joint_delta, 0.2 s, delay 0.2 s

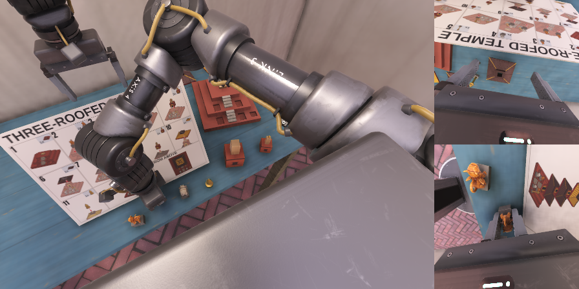R joints 96 -15 -117 108 -61 -2 -71, 343 53 21, 0 0 -100, 98 20 0, 23. L joints 120 2 -115 78 -73 34 161, 567 60 266, 0 0 -100, 5 100 0, 110. Torso joints 710. Base. Camera 112 -31 591, 47 -24 -85, -46 -89 0

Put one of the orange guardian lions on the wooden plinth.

R554540550577476529572490 L500499500499500500500500
